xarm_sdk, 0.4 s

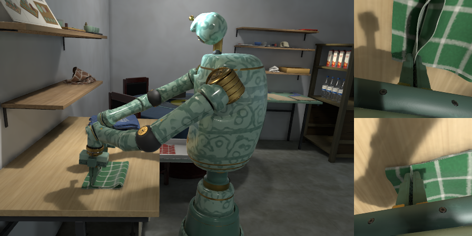R 554 -98 835, 10 1 -100, -100 -1 -10, 3. L 548 110 835, 10 0 -100, -100 -1 -10, 3. Base. Camera 243 1149 1397, -3 -97 -26, -100 2 5
right.set_servo_cartesian([554.0, -97.9, 834.8, -174.5, 0.7, -89.6])
right.set_gripper_position(22)
left.set_servo_cartesian([548.5, 110.2, 835.1, -174.5, -0.3, -89.3])
left.set_gripper_position(21)
base.move(0.0, 0.0, 0.0)

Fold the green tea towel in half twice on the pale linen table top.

right.set_servo_cartesian([561.7, -98.2, 830.7, -176.7, 1.0, -89.6])
right.set_gripper_position(19)
left.set_servo_cartesian([555.4, 109.9, 830.2, -176.7, -0.2, -89.3])
left.set_gripper_position(13)
